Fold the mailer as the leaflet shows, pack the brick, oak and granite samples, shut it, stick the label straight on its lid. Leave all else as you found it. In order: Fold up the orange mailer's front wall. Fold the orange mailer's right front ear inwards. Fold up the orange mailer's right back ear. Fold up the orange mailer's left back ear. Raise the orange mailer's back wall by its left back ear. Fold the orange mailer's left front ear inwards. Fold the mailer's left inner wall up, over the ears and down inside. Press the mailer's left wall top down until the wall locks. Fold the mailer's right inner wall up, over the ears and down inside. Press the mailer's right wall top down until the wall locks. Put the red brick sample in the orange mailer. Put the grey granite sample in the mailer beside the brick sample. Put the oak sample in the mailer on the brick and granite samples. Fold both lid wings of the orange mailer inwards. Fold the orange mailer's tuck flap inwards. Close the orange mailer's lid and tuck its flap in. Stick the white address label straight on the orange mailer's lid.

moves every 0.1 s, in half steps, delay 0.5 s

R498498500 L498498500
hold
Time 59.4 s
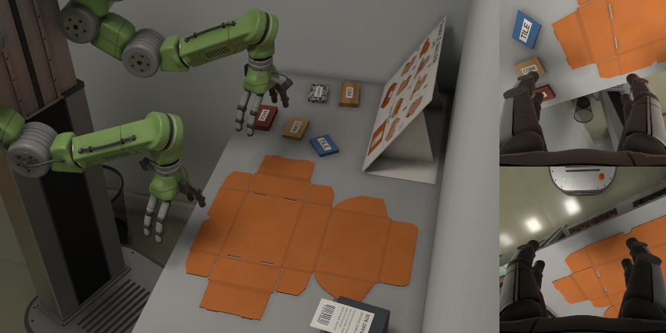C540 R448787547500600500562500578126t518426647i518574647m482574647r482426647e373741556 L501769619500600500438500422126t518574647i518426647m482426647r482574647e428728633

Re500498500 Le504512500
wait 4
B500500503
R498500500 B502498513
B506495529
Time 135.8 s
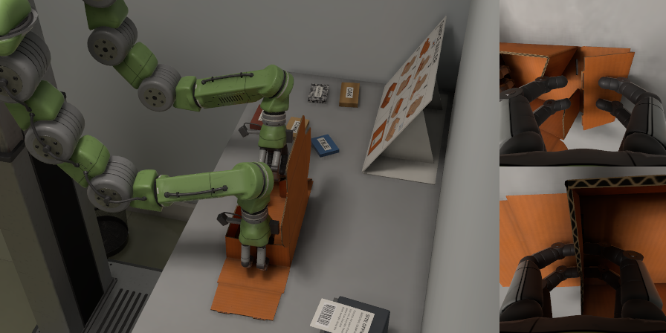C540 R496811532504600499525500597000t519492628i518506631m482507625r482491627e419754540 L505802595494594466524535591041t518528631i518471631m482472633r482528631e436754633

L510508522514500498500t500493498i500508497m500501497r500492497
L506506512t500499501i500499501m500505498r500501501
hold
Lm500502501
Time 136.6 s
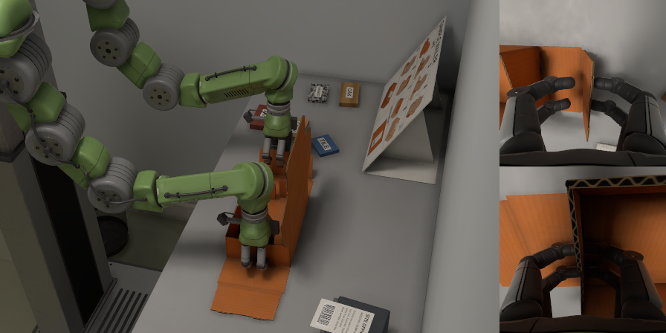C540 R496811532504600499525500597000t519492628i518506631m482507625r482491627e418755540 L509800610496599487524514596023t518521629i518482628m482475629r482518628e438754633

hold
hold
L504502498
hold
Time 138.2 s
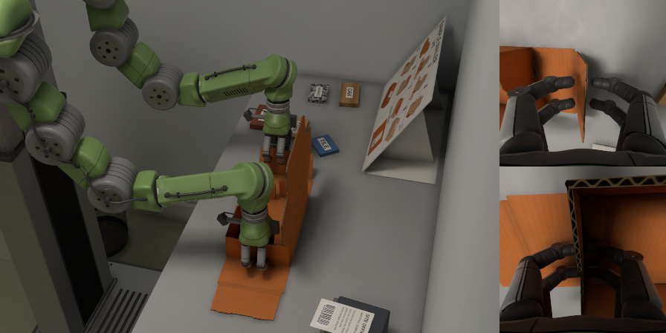C540 R496811532504600499525500597000t519492628i518506631m482507625r482491627e418755540 L509801613497599487524514596020t518518631i518482631m482482631r482518631e437754634

Lt500496500i500505500m500505500r500495500
Lt500496500i500505500m500505500r500495500
Lt500496500i500500499m500500499r500500499
Lt500497497i500506496m500506496r500493495
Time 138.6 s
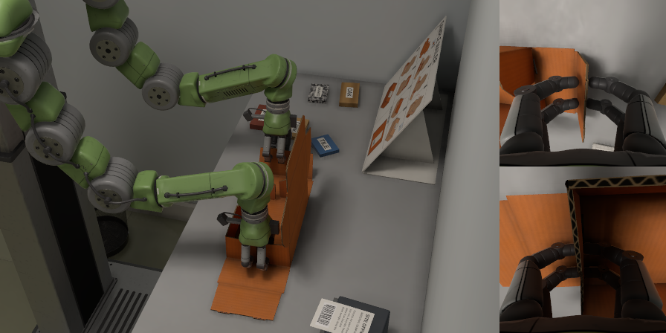C540 R496811532504600499525500597000t519492628i518506631m482507625r482491627e418755540 L509801613497599487524514596010t518514631i518488630m482488631r482512631e437754634

Lt500490491i500518487m500518487r500481486
L502498494502500500500t500483486i500527478m500527478r500473478
L502490490506500498500t500481485i500530474m500530474r500470474
L500484486510500498500r500471475
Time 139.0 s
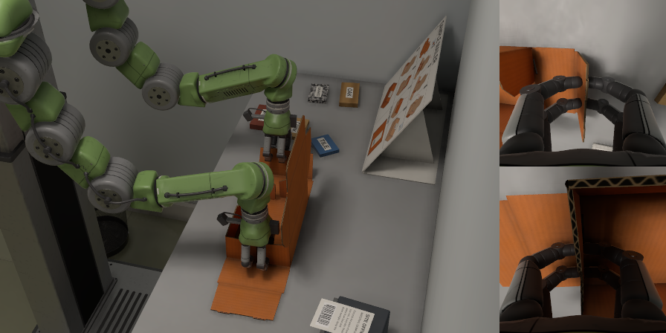C540 R496811532504600499525500597000t519492628i518506631m482507625r482491627e418755540 L509801613497599487523514596001t518509631i518492631m482492631r482508632e437754634

L498480480512500498500t500483486
L496476474516500496500
L494474466518500496500
L492474458518500496500
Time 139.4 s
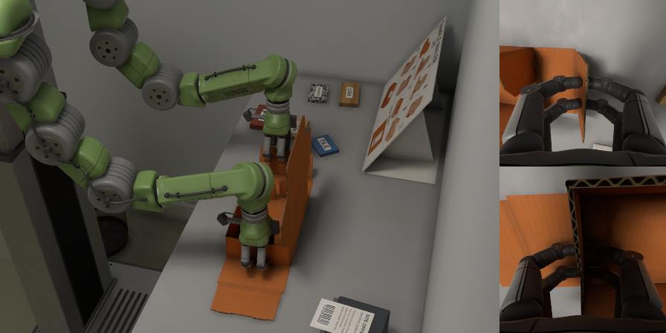C540 R496811532504600499525500597000t519492628i518506631m482507625r482491627e418755540 L509801613497599486524514596000t518507630i518493630m482493630r482507630e437754634

L492476452518500496500
L492478450520500496500
L492482450518500496500
L492488450516500496500i500530473m500530472r500471476
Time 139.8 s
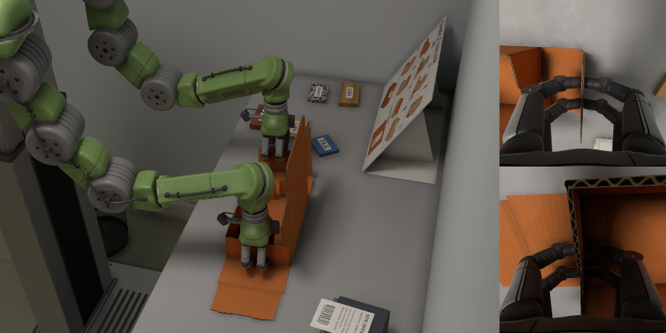C540 R496811532504600499525500597000t519492628i518506631m482507625r482491627e418755540 L508795608500600497524503597000t518507630i518493631m482493631r482507630e437752630

L492494450516500498500
L492498456514500498500e506482474
L494500462510500498500t500483487i500530471m500531470r500471477e504484480
Re498500500 L496504470506500500500e500486486
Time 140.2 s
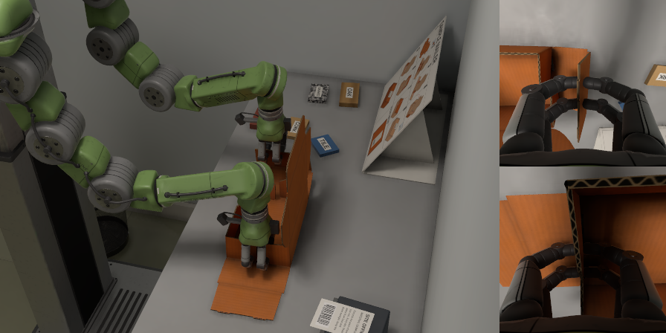C540 R496811532504600499525500597000t519492628i518506631m482507625r482491627e418755540 L506790602503599511523488597000t518507629i518493631m482492631r482507630e438750626

L498508478502500500500t500487491i500525479m500526479r500477484e502492492
L500510486t500495497i500510494m500511494r500490496e498496498
Re498502500 Lt500500501i500501500m500501500r500499500e498496502
L502508494t500501500i500499500m500499500r500500501
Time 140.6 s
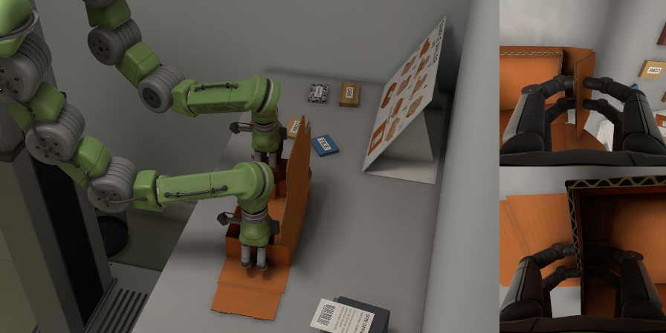C540 R496811532504600499525500597000t519492628i518506631m482507625r482491627e418754540 L504787594507596525523474594000t518507629i518492632m482492632r482508630e439746619

L502506496498500502500t500502500i500499499m500499499r500501500
L504502498t500502500i500499499m500499499r500501500
Lt500506500i500494498m500494498r500505500
Lt500511502i500488498m500488498r500511500
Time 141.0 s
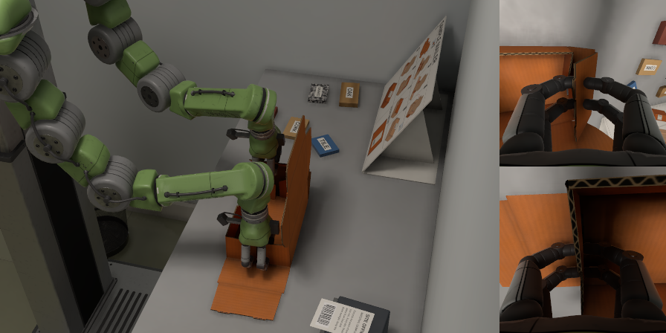C540 R496811532504600499525500597000t519492628i518506631m482507625r482491627e418754540 L503786590508595530522469592001t518508629i518491632m482491633r482509630e439743617

Lt500510501r500513499
Li500494499m500494499r500511499
Lt500502501i500498500r500506500
Lt500500501r500500501
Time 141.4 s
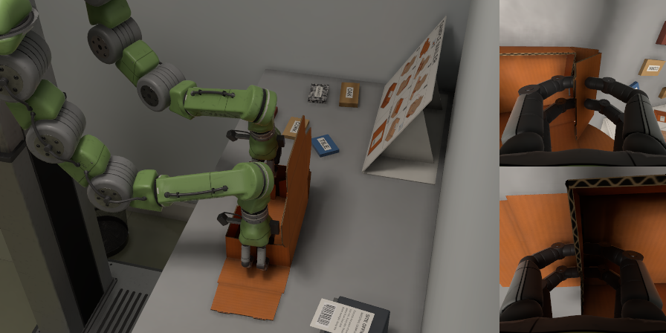C540 R496811532504600499525500597000t519492628i518506631m482507625r482491627e418754540 L503787590508595529523470593005t518510629i518490633m482489633r482511630e439743617

Lt500499500r500497501
hold
Lt500499499
Lr500499500
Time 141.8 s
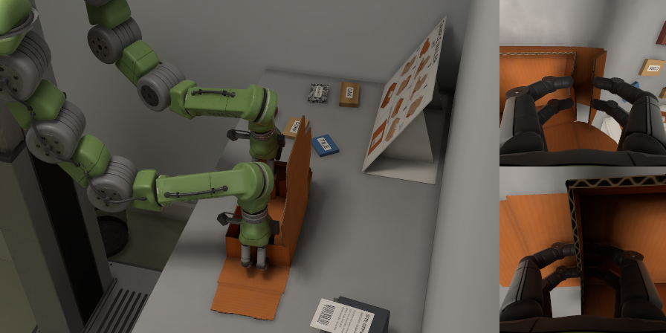C540 R496811532504600499525500597000t519492628i518506631m482507625r482491627e418754540 L504787590507595529523470593027t518521631i518479631m482479631r482523630e439743617

hold
Lt500503500i500497500m500497500r500502500
Lt500510501i500492500m500492500r500508500
Lt500515503i500487504m500487504r500513504
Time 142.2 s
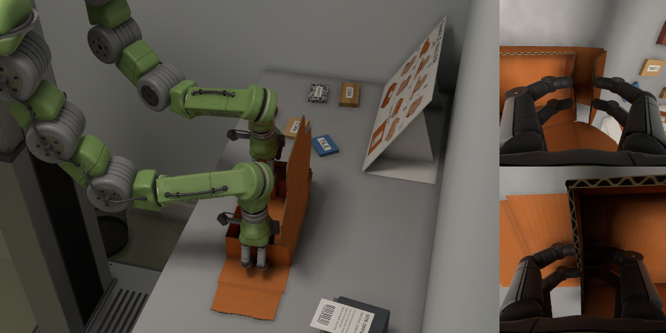C540 R496811532504600499525500597000t519492628i518506631m482507625r482491627e418754540 L504787590507595529523470593027t518521631i518479631m482479631r482522631e439743617

Lt500514509i500483512m500483512r500517512
Lt500516515i500482515m500482515r500518515
Lt500515511i500484510m500484510r500516510
Lt500516506i500483505m500483505r500517505
Lt500516501i500483501m500483501r500517501
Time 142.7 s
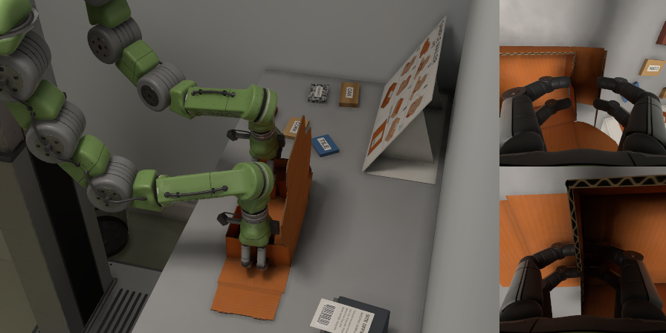C540 R496811532504600499525500597000t519492628i518506631m482507625r482491627e418754540 L503787590507595529523470593043t518531632i518472632m482472632r482528632e439743617

Lt500518499i500482500m500482500r500518500
Lt500517500i500483500m500482500r500517500
Lt500511500m500488500r500512500
Lt500506500
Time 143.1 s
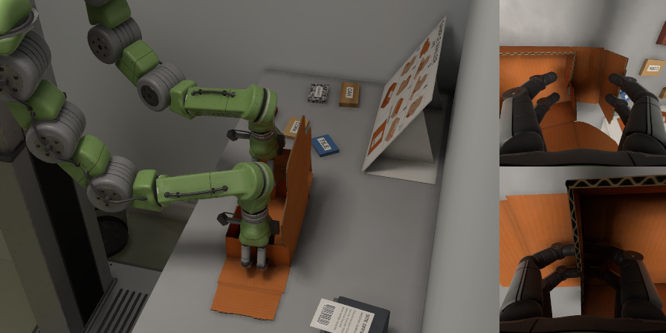C540 R496811532504600499525500597000t519492628i518506631m482507625r482491627e418754540 L504787590507595529523470593081t519548646i518452646m482452646r482548646e439743617

Li500499500
hold
L504498506496500502500
L506494516490500504500
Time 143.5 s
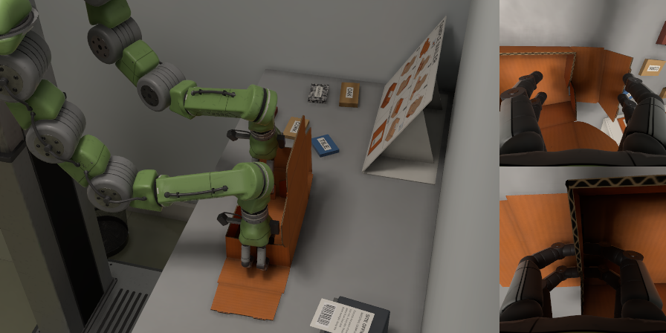C540 R496811532504600499525500597000t519492628i518506631m482507625r482491627e418754540 L504787590507595529523470593126t519571647i518429647m482428647r482571647e439743617

L510490526480500506500
Re498504500 L512488532472500508500e494492536
L510496530470500508500
L508508518468500508500
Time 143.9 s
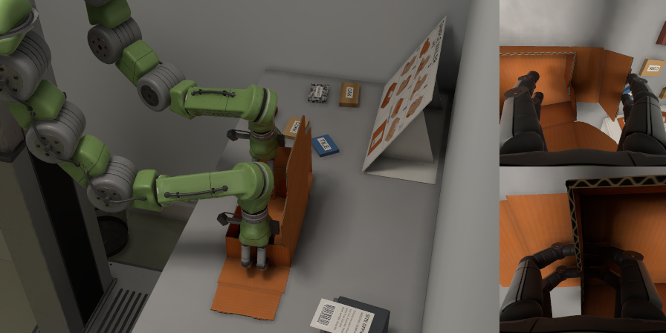C540 R496811532504600499525500597000t519492628i518506631m482507625r482491627e418754540 L503787590507596529523471593126t519574647i518426647m482426647r482574647e439743617

L506520506468500508500
L504528500468500508500
L504530498466500510500
L504528500464500510500
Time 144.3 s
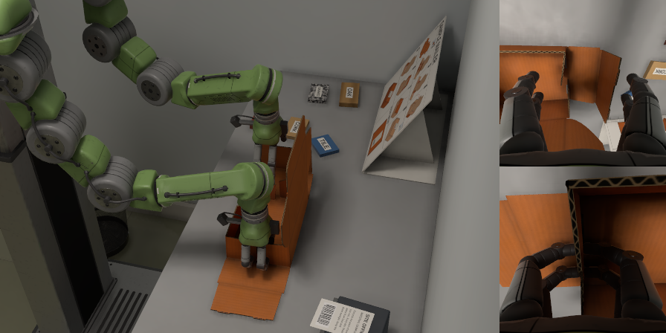C540 R496811532504600499525500597000t519492628i518506631m482507625r482491627e418754540 L505785595503599512524487596126t519574647i518426647m482426647r482574647e438743622

L504528502464500508500
L504530504464500508500
L504528504462500510500
L504526504462500510500
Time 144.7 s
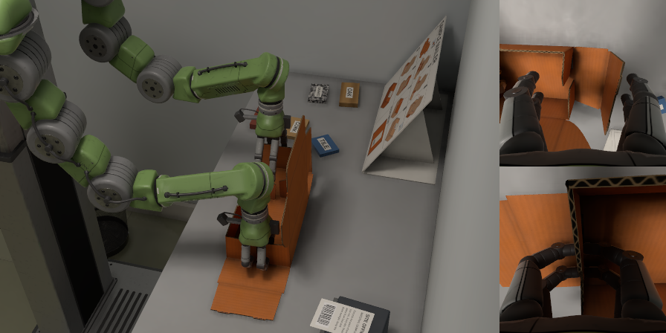C540 R496811532504600499525500597000t519492628i518506631m482507625r482491627e418754540 L505789596497599488524512596126t519574647i518426647m482426647r482574647e437745628

L502520494470500508500
L498510478482500504500
L496492474488500504500
L496478480488500504500
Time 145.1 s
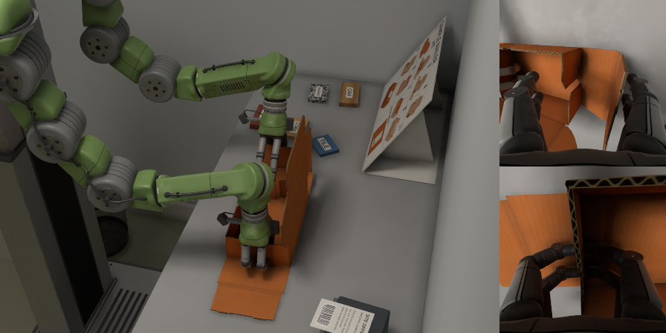C540 R496811532504600499525500597000t519492628i518506631m482507625r482491627e418754540 L505794596491592462522539589126t519574647i518426647m482426647r482574647e436747633

L498466484486500504500
L498464482484500504500
L498464480484500504500t500499500r500499500
L498464476484500504500m500501500
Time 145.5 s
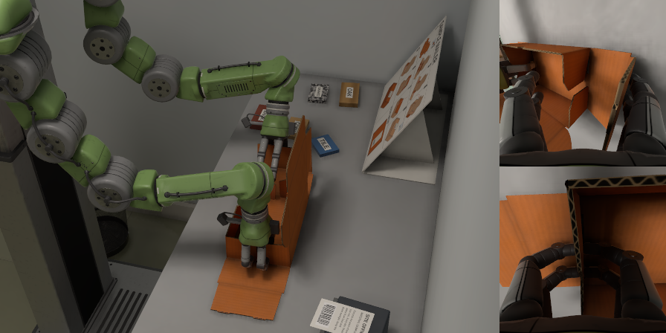C540 R496811532504600499525500597000t519492628i518506631m482507625r482491627e418754540 L504796593486582444520558579126t519575647i518426647m482426647r482575646e437749636

L498470474484500506500t500494502i500508503m500508503r500491503
L498476472486500506500t500484505i500524506m500524506r500475507
L498484474490500504500t500469506i500545505m500544505r500454506
L498492478t500461503i500556498m500556498r500442500
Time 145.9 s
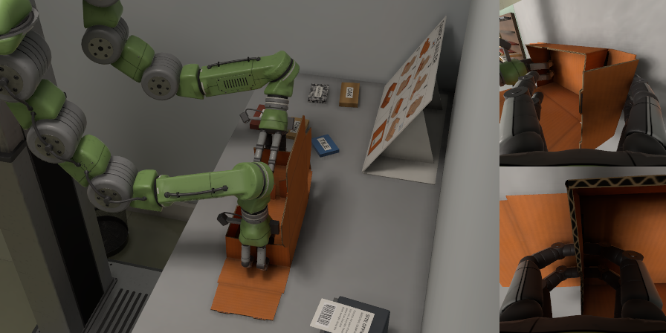C540 R496811532504600499525500597000t519492628i518506631m482507625r482491627e418754540 L503789590485575436518566573126t519575647i518426647m482426647r482575646e437748636

L498500484t500477501i500535498m500535498r500460499
L500508488t500490497i500510496m500511496r500477496
L500514486496502502500t500496495i500495496m500495496r500485493
L500514488t500502497i500488498m500487498r500494496
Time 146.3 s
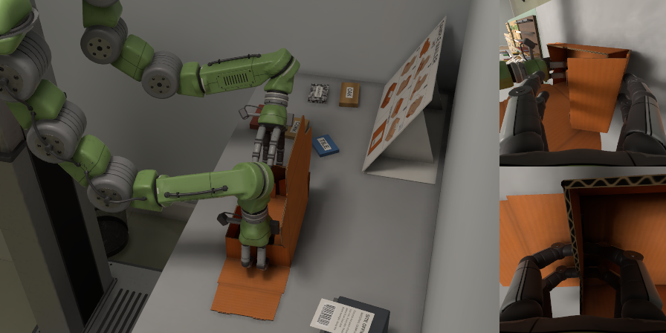C540 R496811532504600499525500597000t519492628i518506631m482507625r482491627e418754540 L502782585483568429516573566108t519565650i518441651m482441651r482564650e437746636

L500514490t500502500i500496501m500496501r500497500
L500514494t500499503i500506501m500506501r500496503
L502512498t500489501i500516488m500516488r500488501
L502512498t500490500i500512491m500512491r500489500
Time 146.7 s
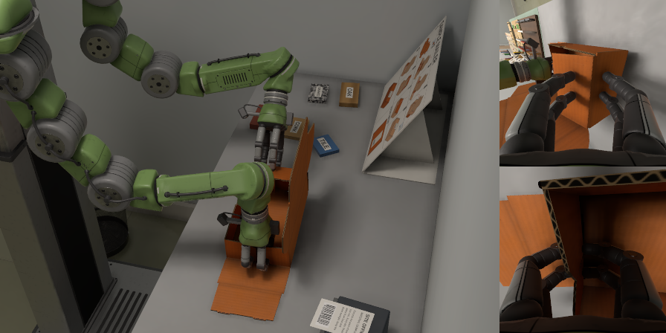C540 R496811532503600499525500597000t519491629i518506630m482506625r482490628e418754540 L502782585483568429516573566041t519537651i518480649m482481649r482537651e437746636

L502512496i500505494m500505494
L502512496i500502498m500502498r500493498
L502512496t500487489i500502492m500502492r500487495
L502514498t500490495i500500492m500500493r500489495
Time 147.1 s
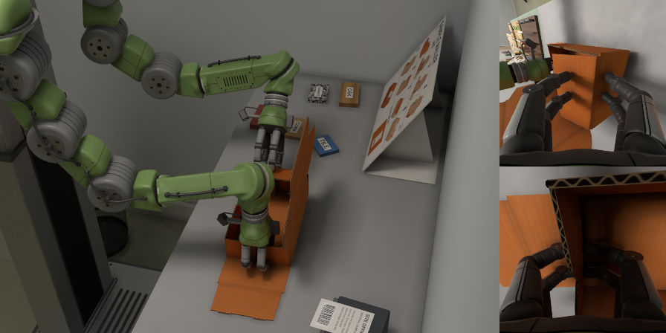C540 R496811532503600499525500597000t519491629i518506630m482506625r482490628e418754540 L502783585483567428516574565047t519540650i518477649m482478649r482540651e437747636

L502518496t500488487i500501492m500501494r500485495
L500520494t500496497i500497497m500497497r500490497
L500516492t500498499i500498500m500497498
Lt500504505i500498502m500497499r500490499
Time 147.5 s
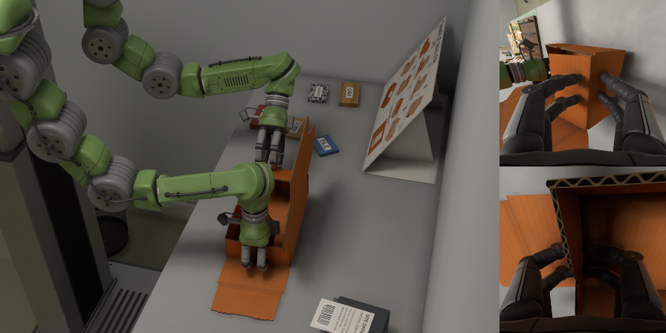C540 R496811532503600499525500597000t519491629i518506630m482506625r482490628e418754540 L503785586482567428516574565030t519534650i518487639m482488639r482534650e438747636

L500508490t500505505i500499502m500499501
Lm500500502r500491500
Lr500490500
hold
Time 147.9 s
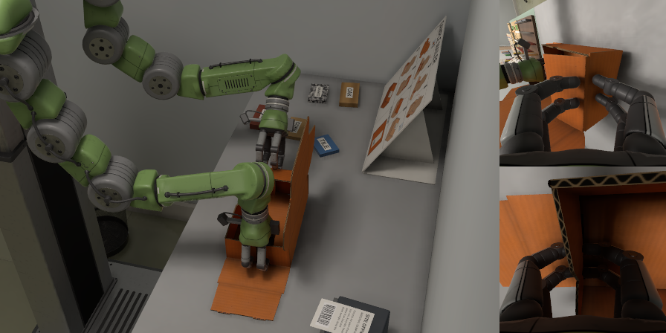C540 R496811532503600499525500597000t519491629i518506630m482506625r482490628e418754540 L503788586483567428516574565018t519521639i518488631m482488631r482529646e437748636

Lt500499500
Lt500495497
Lt500494496r500488498
Lt500494496r500487498
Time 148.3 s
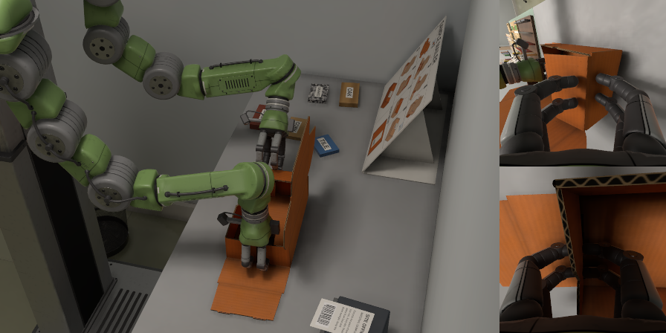C540 R496811532503600499525500597000t519491629i518506630m482506625r482490628e418754540 L503788587482567428516574565025t519527644i518486633m482486632r482529647e438748636

Lt500497498
Lt499499500
Lr500487499
Lt500500501
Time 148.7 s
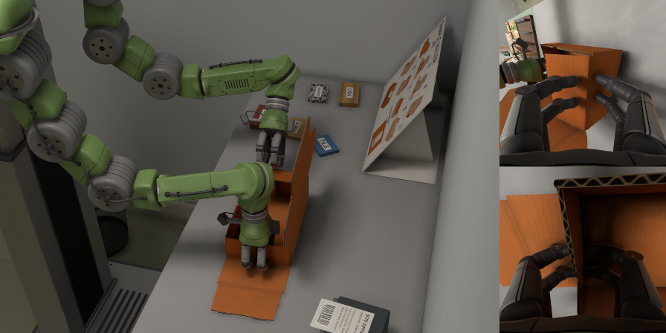C540 R496811532503600499525500597000t519491629i518506630m482506625r482490628e418754540 L503788587483568428516574566023t519524643i518486633m482486633r482530648e438748636

Lt500499501
hold
Lt500498500r500487498
Lt500498500
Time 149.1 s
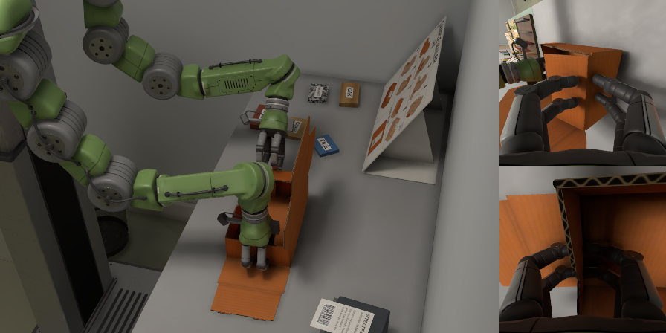C540 R496811532503600499525500597000t519491629i518506630m482506625r482490628e418754540 L503788587483568428516574566020t518522641i518486633m482486633r482529647e437748636

Lt500499500r500486498
Lt500500501
hold
Lt501501501
L498506486t501501501
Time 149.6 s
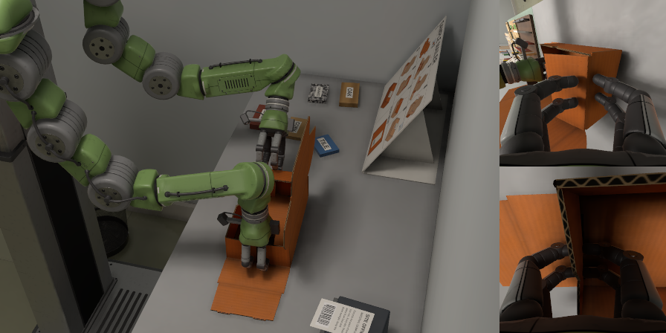C540 R496811532503600499525500597000t519491629i518506630m482506625r482490628e418754540 L503788587483568428516574566020t518522642i518486633m482486633r482529648e437748636

Lt501502501
Lt500502501
Lt500502501r500485497
Lt500502502
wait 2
Lt499501500
Lt499501500
hold
Lt500501500
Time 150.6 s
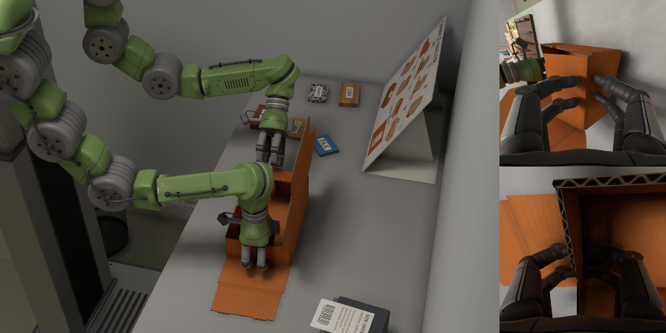C540 R496811532503600499525500597000t519491629i518506630m482506625r482490628e418754540 L503788587483568428516574566023t518525645i518486633m482486633r482528648e437748636

hold
hold
Lt500501501
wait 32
L498512482510502498500t500513495i500508498m500508498r500512499
L496516476524502494500t500512494r500515499
L496518476530502494500t500508494i500507498m500507498r500513499
L498516482532502492500t500500494i500505499m500505499
L498520488532500492500
L498522488532500492500t500494498i500504498m500504498r500491499
L498524488534500492500t500498504
